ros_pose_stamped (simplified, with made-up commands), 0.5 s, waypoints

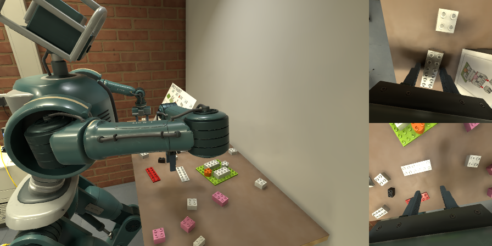R 334 -38 850, 0 0 -100, 0 -100 0, 48. L 290 534 778, 0 0 -100, 99 -17 0, 49. Base. Camera 191 -659 1287, 28 88 -39, 95 -30 0
right_pose: {position: {x: 0.3343, y: -0.0385, z: 0.8498}, orientation: {x: 1.000, y: 0.001, z: 0.002, w: 0.000}}
right_gripper: {position: 0.0481}
left_pose: {position: {x: 0.2900, y: 0.5337, z: 0.7781}, orientation: {x: 0.764, y: 0.645, z: 0.001, w: 0.002}}
left_gripper: {position: 0.0489}
base: {forward: 0.0000, left: 0.0000, turn_left: 0.000}

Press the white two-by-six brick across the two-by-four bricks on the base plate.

right_pose: {position: {x: 0.3343, y: -0.0385, z: 0.8498}, orientation: {x: 1.000, y: 0.001, z: 0.002, w: 0.001}}
left_pose: {position: {x: 0.2900, y: 0.5336, z: 0.7782}, orientation: {x: 0.764, y: 0.645, z: 0.001, w: 0.002}}
left_gripper: {position: 0.0209}
base: {forward: 0.0001, left: 0.0000, turn_left: 0.000}
